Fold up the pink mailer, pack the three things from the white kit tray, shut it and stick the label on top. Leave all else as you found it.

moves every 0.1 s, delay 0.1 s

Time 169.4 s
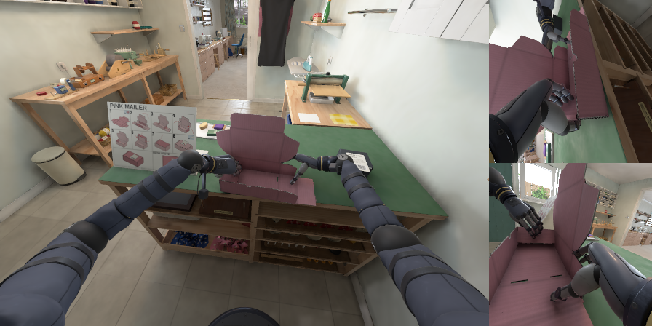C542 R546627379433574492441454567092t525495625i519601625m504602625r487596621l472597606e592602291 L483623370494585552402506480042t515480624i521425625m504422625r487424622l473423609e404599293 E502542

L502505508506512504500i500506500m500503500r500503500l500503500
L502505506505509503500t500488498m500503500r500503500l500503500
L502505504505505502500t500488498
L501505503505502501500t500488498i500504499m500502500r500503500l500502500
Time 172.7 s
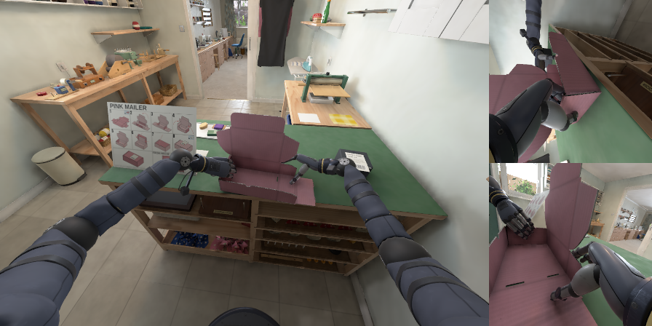C542 R547627380434575501450455574090t525496625i521599626m504603625r487599621l472600605e595606285 L480626375513577563402501519015t516465623i522433626m503436624r488440621l472437609e400595293 E502542

Rt484490497r500504500
Rt483489496 L499504502498500501500
Rt481489495 L499504502498499501500
Rt481488495
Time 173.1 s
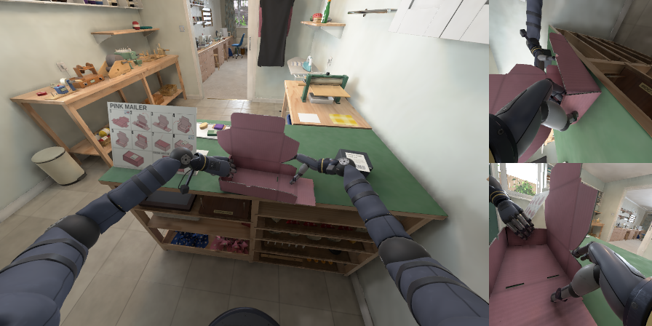C542 R547627380434575501450455574093t523494625i520600626m504605625r487605621l472603603e595606285 L480626375513578561402500520015t516464623i522433626m503436624r488440621l472437609e400595294 E502542

Rt479488494 Lt500475489m501508496
Rt478488493
Rt477488493
Rt476488492
Rt477487492 Lt499477490i499521493r500502500
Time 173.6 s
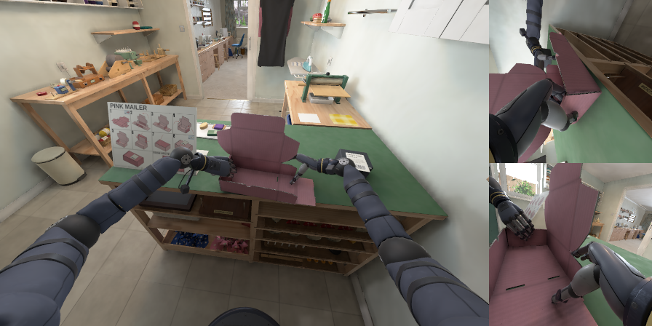C542 R547627380433574501451455575095t521492624i520600626m504605625r487605621l472603603e595606285 L480626375513578561402501519015t516464623i522433626m504436624r488440621l472437609e401595294 E502542

Rt476487491 L500503502t498479492i499519494m501508497
L501501502499501501500t498485495i499514496m501506498r500501500
Rt477487491 L501500502498501501500t499495499i500505499m500502500
Rt477487491 L502500502498501501500t500501500i500499500m499499500r500499500l500499500
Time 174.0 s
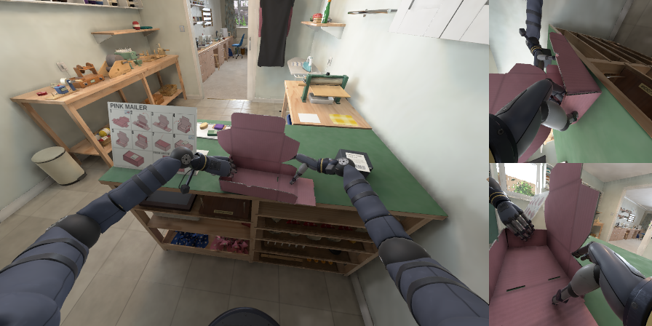C542 R546627380433574501451455575096t519491624i520600626m504605625r487605621l472603603e596606285 L481626375513578561402500520015t516465623i521433626m505436624r488439621l472437609e401594294 E502542

Rt478487491 L503503503496501501500t500501500i500498500m499498500r500498500l500498500
Rt477487490 L503506503495501502500t500501499
R505514500 L503511503492500502500
Rt480486491 L503515503491500502500
